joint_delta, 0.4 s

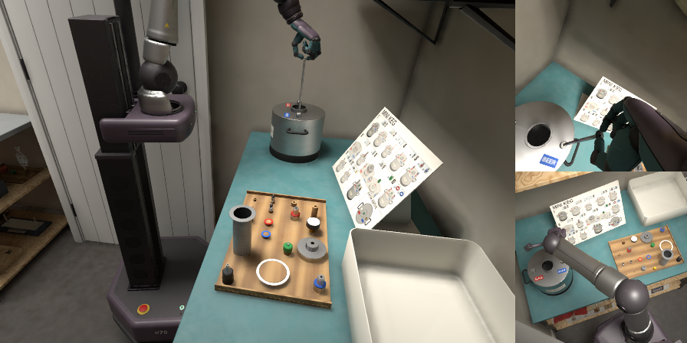R joints -23 13 -4 92 -26 51 51, 550 122 1183, -7 0 -100, 94 -33 -7, 3, tips 18 33 107, 18 58 108, 6 43 67, -10 41 60, -21 40 54. Torso joints 735. Base. Camera 285 -992 1394, 9 85 -51, 100 -8 4

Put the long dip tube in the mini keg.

R498505498515493482511497t500502499i501496498m500500500r500500500l500500500 B500500500
